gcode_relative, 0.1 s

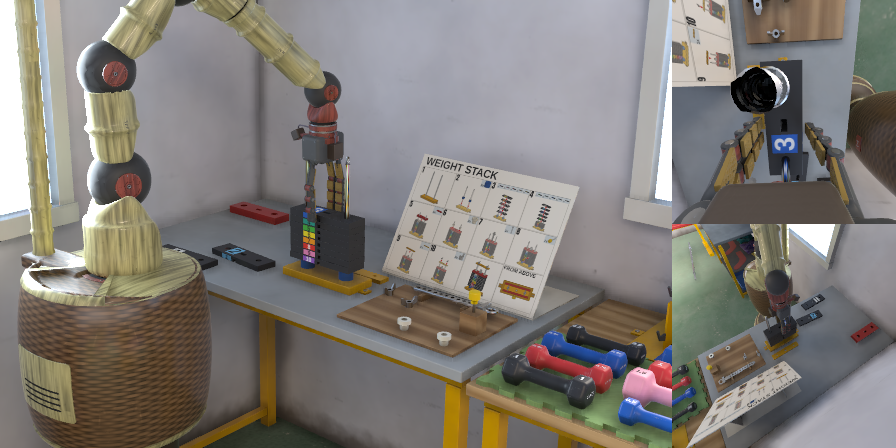R 470 -182 890, 1 0 -100, -100 6 -1, 68. Base. Camera -1257 -1561 1562, 75 58 -30, 62 -79 1

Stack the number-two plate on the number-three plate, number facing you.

G91 G1 X-0.1 Y-0.2 Z11.3
